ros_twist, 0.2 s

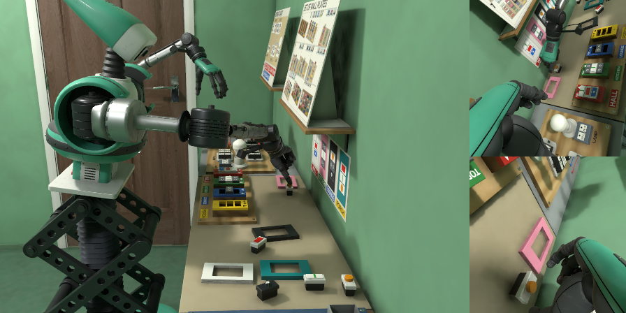R 593 93 61, 49 -2 -87, 5 100 1, 41, tips 15 8 124, 15 85 126, 6 44 74, -10 41 66, -21 39 60. L 320 369 302, 2 0 -100, -71 70 -1, 96, tips 15 12 123, 21 -106 124, 4 -106 125, -13 -107 122, -28 -104 102. Base. Camera 369 -1270 546, 3 96 -29, 100 -3 0

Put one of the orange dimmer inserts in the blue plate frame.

right_twist: {linear: {x: 0.012, y: -0.009, z: -0.066}, angular: {x: 0.00, y: 0.00, z: -0.04}}
right_gripper: {position: 0.036}
right_thumb: {thumb_x: 0.000, thumb_y: 0.020, thumb_z: 0.000}
right_index: {index_x: 0.003, index_y: -0.022, index_z: 0.002}
right_middle: {middle_x: 0.000, middle_y: 0.000, middle_z: 0.000}
right_ring: {ring_x: 0.000, ring_y: 0.000, ring_z: 0.000}
right_little: {little_x: 0.000, little_y: 0.000, little_z: 0.000}
left_twist: {linear: {x: 0.000, y: 0.000, z: 0.000}, angular: {x: 0.00, y: 0.00, z: 0.00}}
left_gripper: {position: 0.096}
left_thumb: {thumb_x: 0.000, thumb_y: 0.000, thumb_z: 0.000}
left_index: {index_x: 0.000, index_y: 0.000, index_z: 0.000}
left_middle: {middle_x: 0.000, middle_y: 0.000, middle_z: 0.000}
left_ring: {ring_x: 0.000, ring_y: 0.000, ring_z: 0.000}
left_little: {little_x: 0.000, little_y: 0.000, little_z: 0.000}
cmd_vel: {linear: {x: 0.000, y: 0.000}, angular: {z: 0.00}}
